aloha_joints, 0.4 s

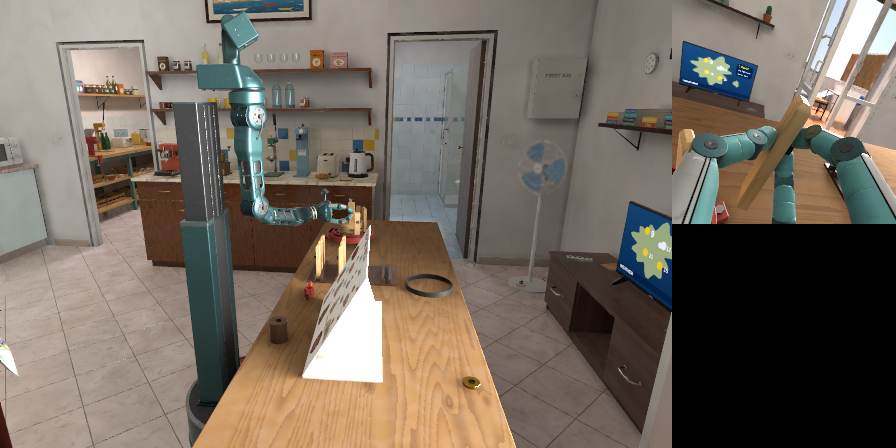R joints -60 -5 81 -125 -39 -136, 444 238 172, 98 -19 4, -18 -96 -20, 11, tips 0 -16 151, 11 6 152, -11 7 152. Torso joints 798. Base. Camera 530 -1554 635, -8 96 -28, 100 8 0
[-1.042, -0.094, 1.411, -2.188, -0.676, -2.370, 0.07, 0.000, -0.016, 0.151, 0.011, 0.006, 0.152, -0.011, 0.007, 0.152, 0.798, 0.000, 0.000, 0.000]

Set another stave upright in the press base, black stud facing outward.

[-1.147, -0.007, 1.232, -2.167, -0.630, -2.492, 0.23, 0.000, 0.016, 0.130, -0.028, -0.016, 0.115, 0.026, -0.013, 0.117, 0.798, 0.000, 0.000, 0.000]
